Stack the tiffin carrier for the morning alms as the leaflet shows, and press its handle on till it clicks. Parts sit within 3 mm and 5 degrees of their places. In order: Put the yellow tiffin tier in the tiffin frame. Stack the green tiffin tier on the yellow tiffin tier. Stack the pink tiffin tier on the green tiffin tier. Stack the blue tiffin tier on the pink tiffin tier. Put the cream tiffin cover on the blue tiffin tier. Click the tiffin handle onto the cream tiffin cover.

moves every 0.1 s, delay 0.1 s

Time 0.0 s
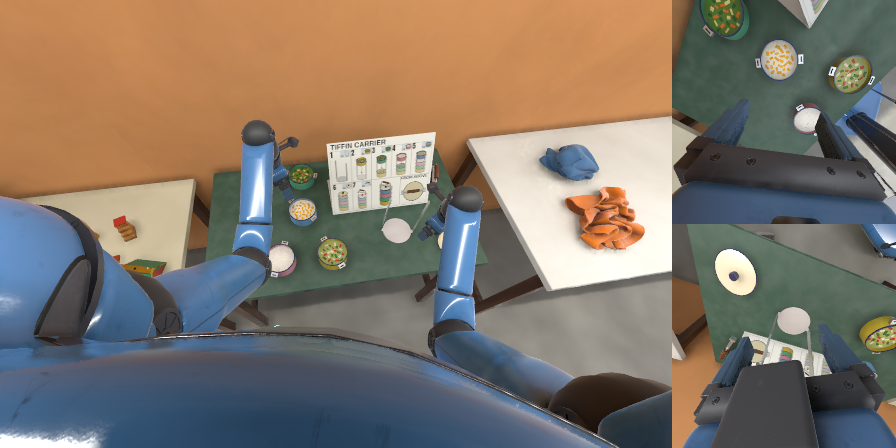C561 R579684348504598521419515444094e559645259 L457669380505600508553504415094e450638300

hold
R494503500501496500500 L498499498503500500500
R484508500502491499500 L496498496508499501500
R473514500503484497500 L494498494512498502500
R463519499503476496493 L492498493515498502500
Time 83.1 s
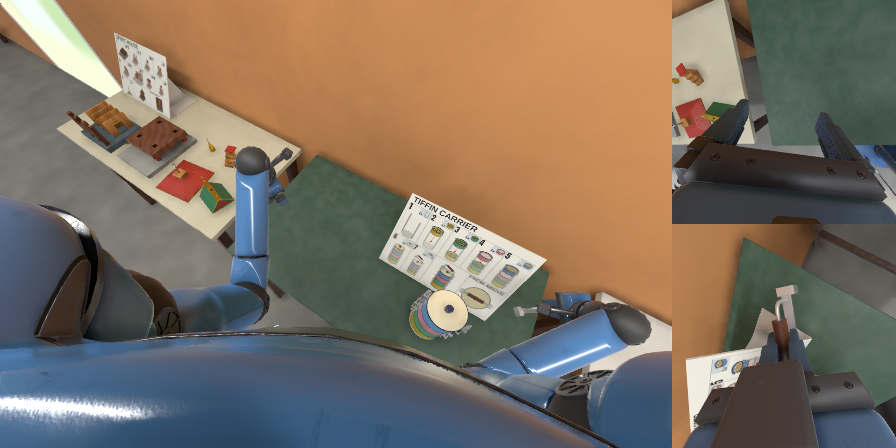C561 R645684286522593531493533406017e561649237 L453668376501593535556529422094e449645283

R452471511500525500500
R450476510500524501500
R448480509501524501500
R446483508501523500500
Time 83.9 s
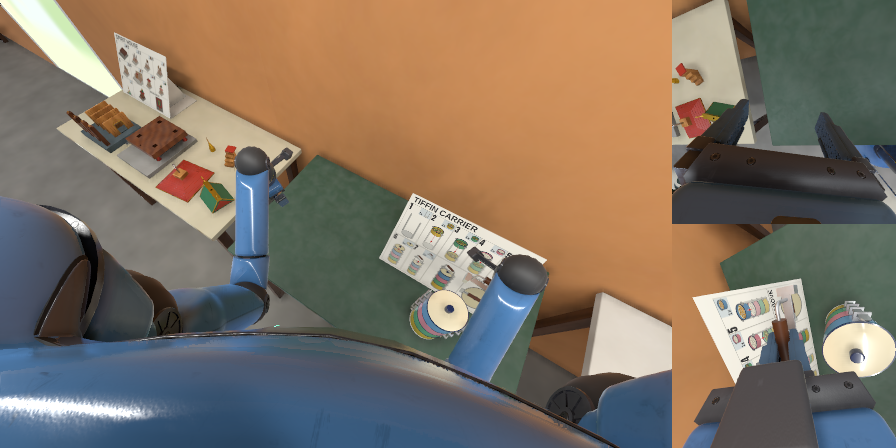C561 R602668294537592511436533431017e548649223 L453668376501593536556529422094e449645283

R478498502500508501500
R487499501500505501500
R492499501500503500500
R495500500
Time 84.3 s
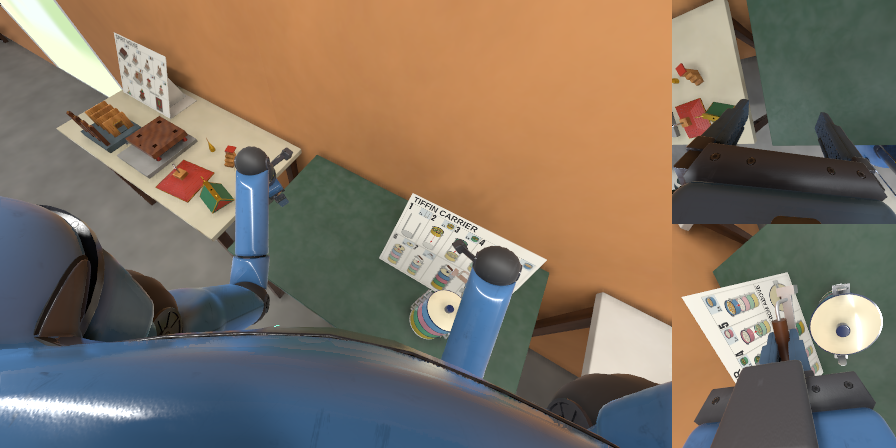C561 R595667294537593508430533437017e549649222 L453668376501593535556529422094e449645283

R498500500
hold
hold
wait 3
R493501495
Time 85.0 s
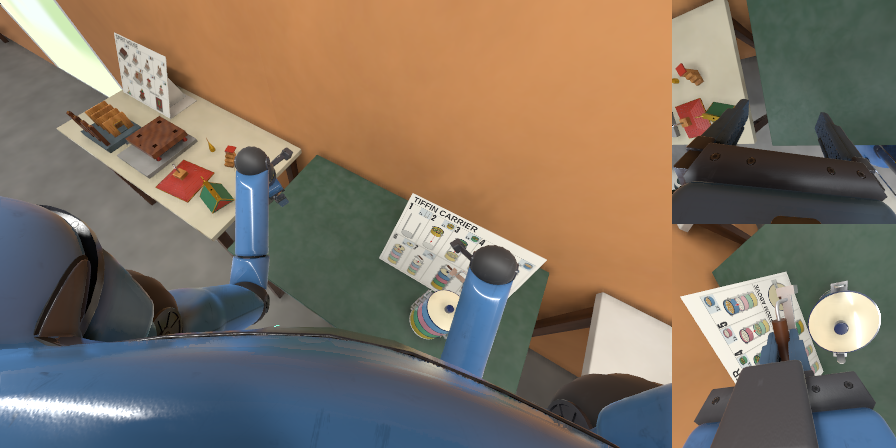C561 R594668295537593508430533437017e549649222 L453668376501593535556529422094e449645283

R485502488
R477503482
R472505479
R475508481500500500500
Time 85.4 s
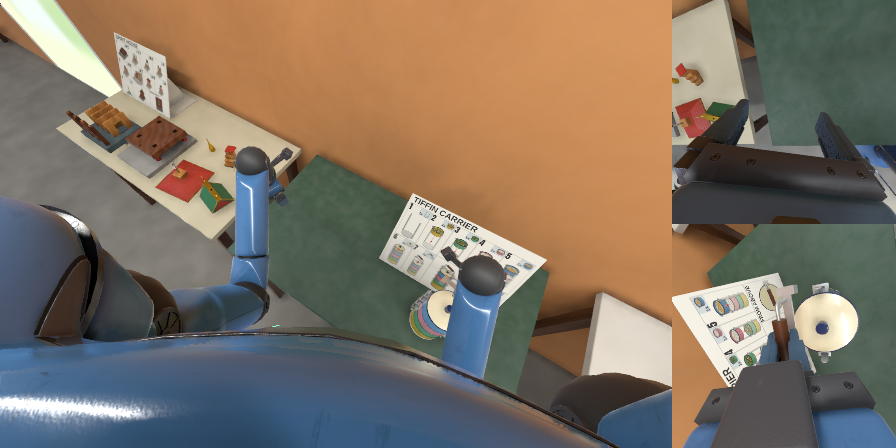C561 R585669288537592508430534437017e549646211 L453668376501593535556529422094e449645283

R483510487
R492510494
R498509499
R499507500
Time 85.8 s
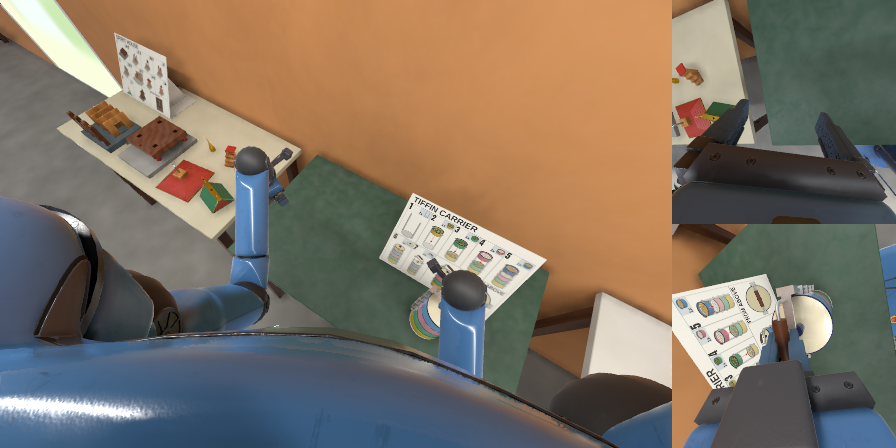C561 R580674285537593508430533437017e550645205 L453668376501593536556529422094e449645283

R499504500
R500501500
hold
hold
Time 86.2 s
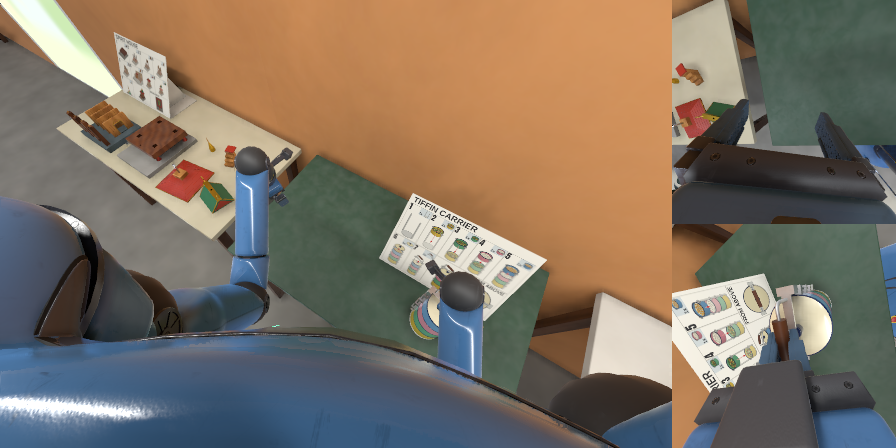C561 R580675285537593508430533437017e550645204 L453668376501593536556529422094e449645283

R500500500
R500501500
R500505500
R500509500
R500510500500500499500
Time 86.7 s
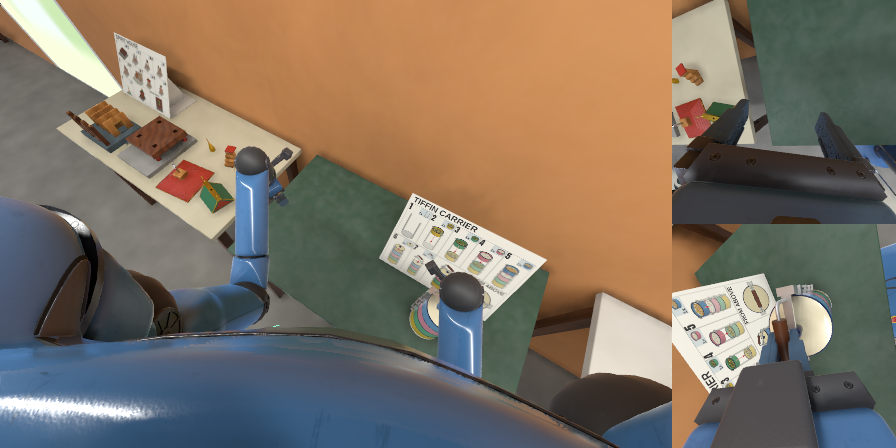C561 R580676285537593508430533437017e550644204 L453668376501593535556529422094e449645283

R501512500
R501514500
R501515500
R501516500
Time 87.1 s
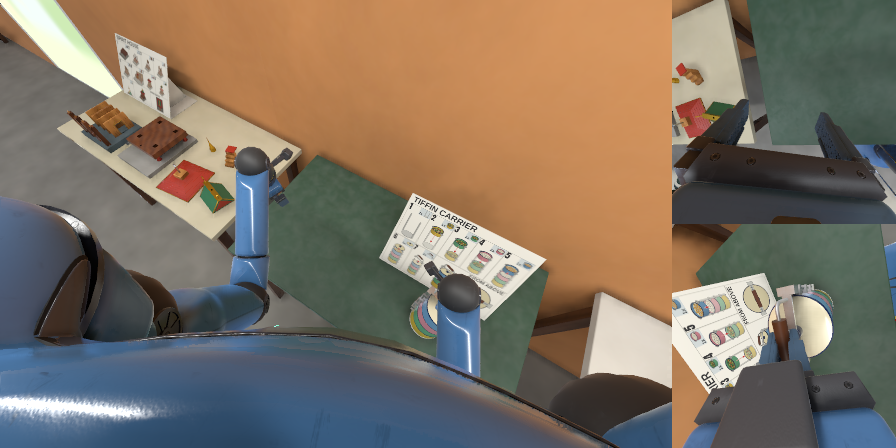C561 R580677286538592509430535438017e551644204 L453668377501593536556529422094e450646284

R501515500
R501511500
R501506500
R501503500
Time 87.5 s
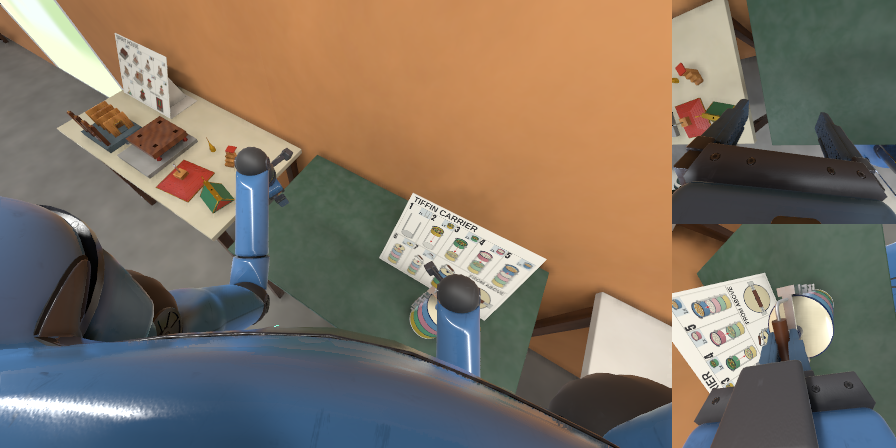C561 R580677285538592509430535438017e550644203 L453668377501593536556529422094e449646283

R500500500
R500498500
R500497500
R500496500
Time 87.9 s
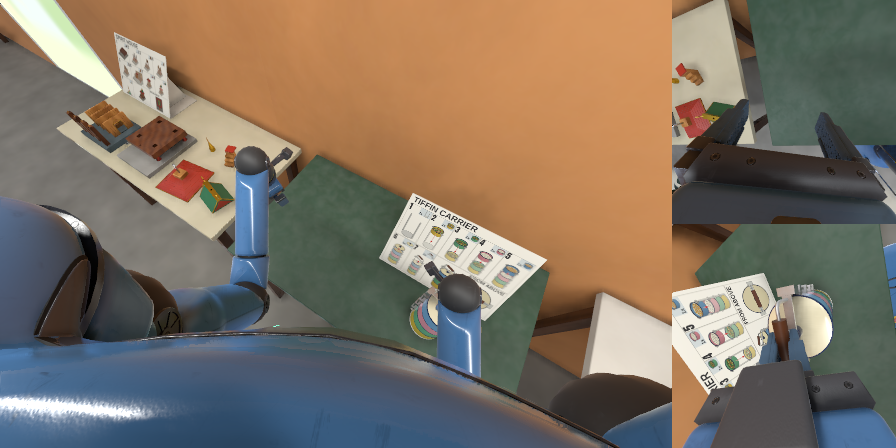C561 R580677285538592508430534437017e550644203 L453667376501593535556529422094e449645283

hold
hold
hold
R500498500
R500500500500500500523
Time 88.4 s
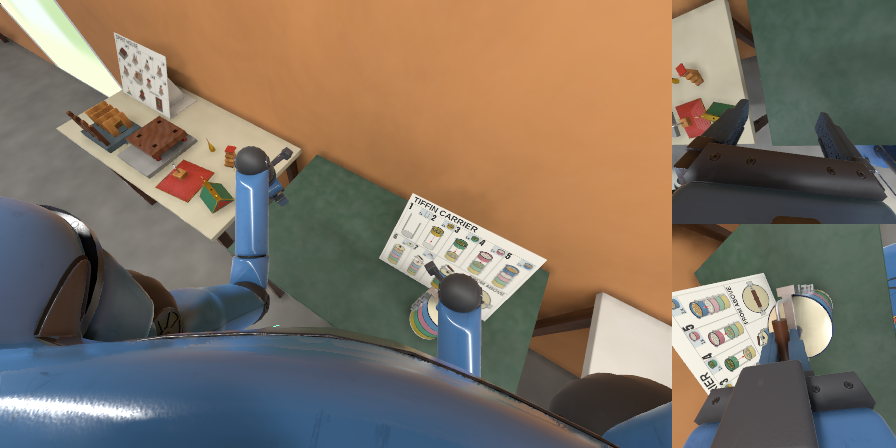C561 R580677285537592508430534437017e550644203 L453667376501593536556529422094e449645283

hold
hold
hold
hold
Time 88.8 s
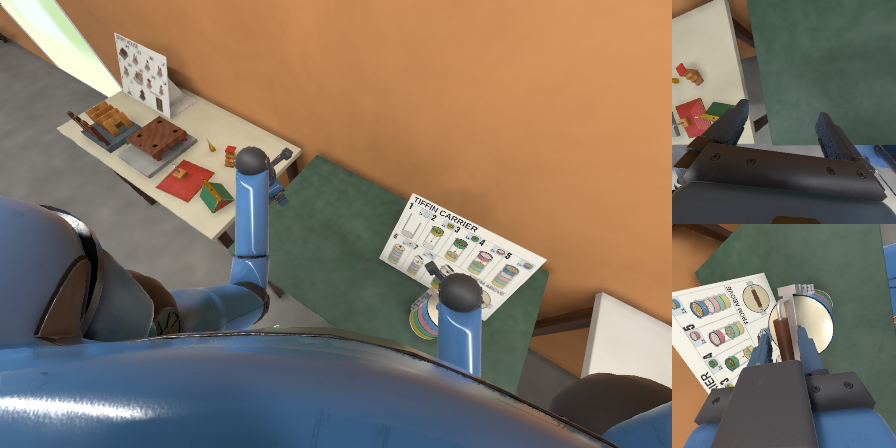C561 R580677285537592508430534437040e550644204 L453668376501593536556529422094e449645283

hold
R500499499
R499490499
R500480500
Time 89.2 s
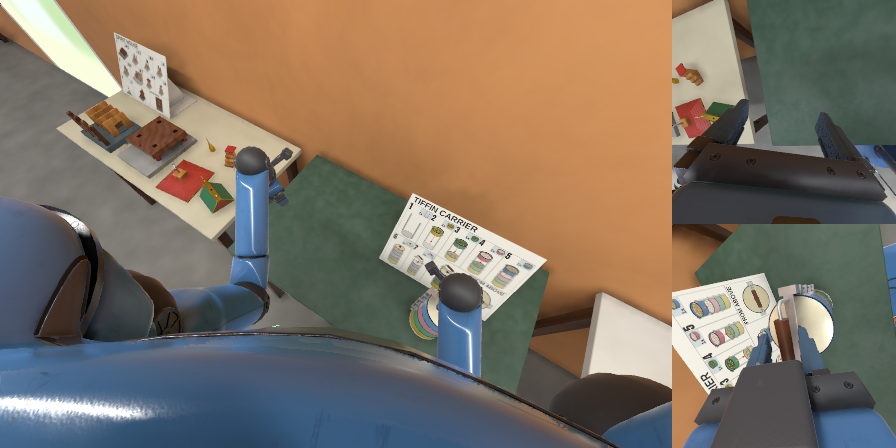C561 R580676285537592508430534437040e550644204 L453668376501593535556529422094e449645283

R502474502501500500500
R506474505503501502500
R517483513508503504500
R528493520513504507506
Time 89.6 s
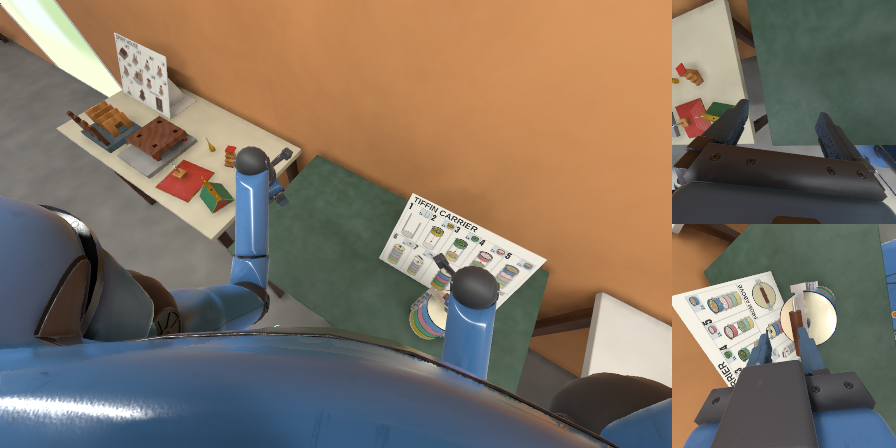C561 R584665288535593514428536441040e548646210 L453668376501593536556529422094e449645283

R539501523514506508500
R547505522512508508516
R549506515506510507500
R546504506500511505507
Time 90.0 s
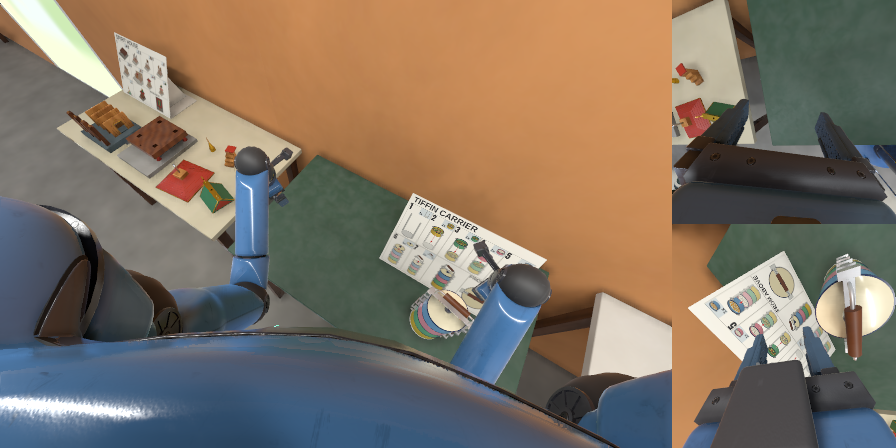C561 R600666295527593526419536454056e545648219 L453668377501593536556529422094e449645283

R535498495499511504500
R522491486500511504500
R510490485500508503500
R502491488501505502500
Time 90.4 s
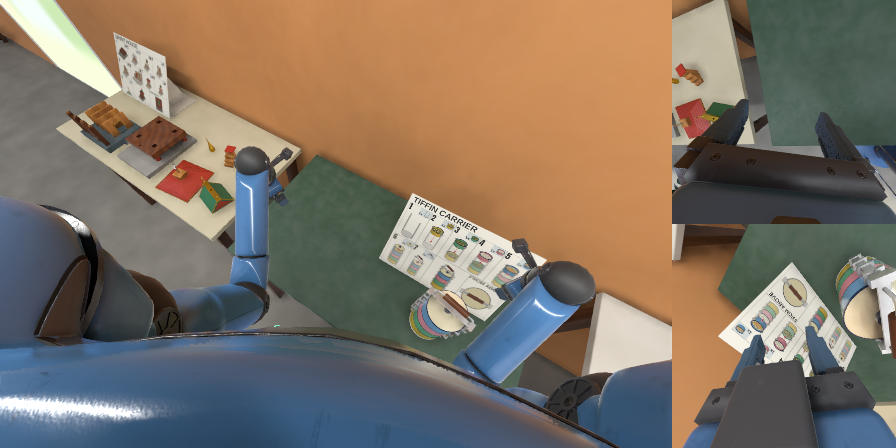C561 R614664291523595521410529469059e551649231 L453668376501593535556529422094e449645283

R499494491501504501500
R500496495
R501498498500501500500
hold
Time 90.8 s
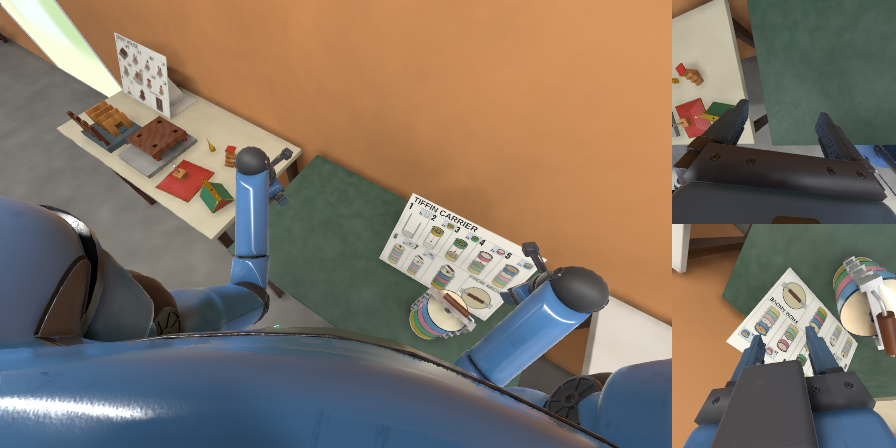C561 R614662289523595521408529472059e551649231 L453668376501593536556529422094e449646283

hold
R499500500
hold
hold
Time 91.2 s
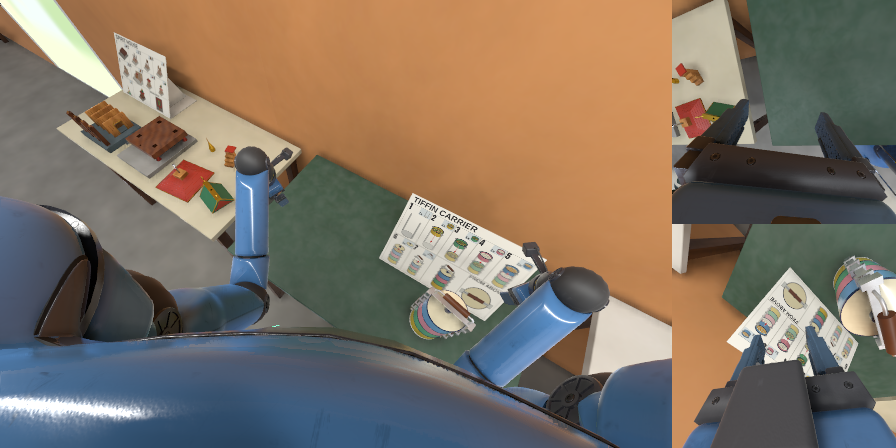C561 R614662289523595521408529473059e550649231 L453668376501593536556529422094e449645283

hold
hold
hold
hold
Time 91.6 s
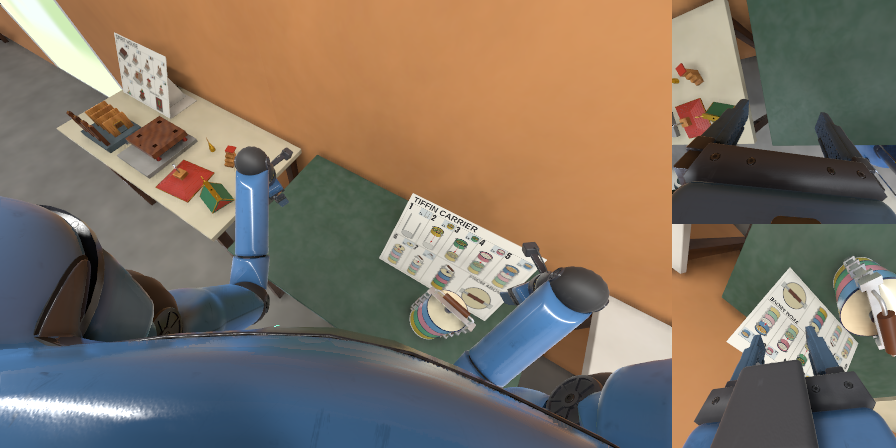C561 R614662289523595521408529473059e550649230 L453668376501593535556529422094e449645283

hold
hold
hold
hold
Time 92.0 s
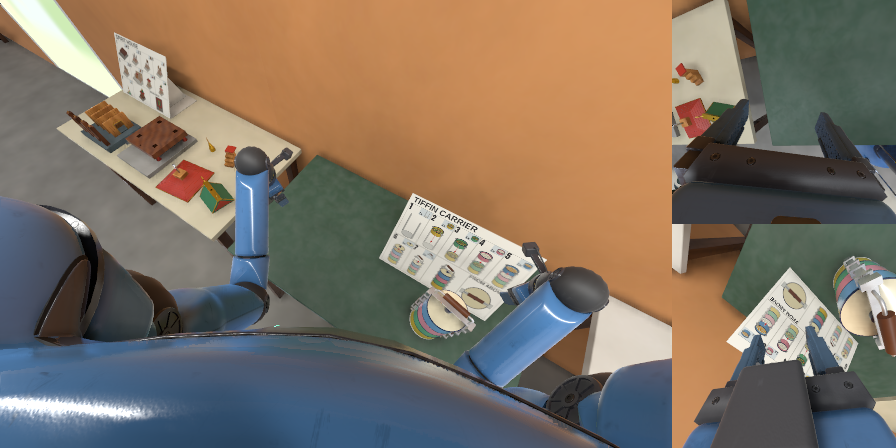C561 R614662289523595521408529473059e550649231 L453668376501593536556529422094e449645283

done
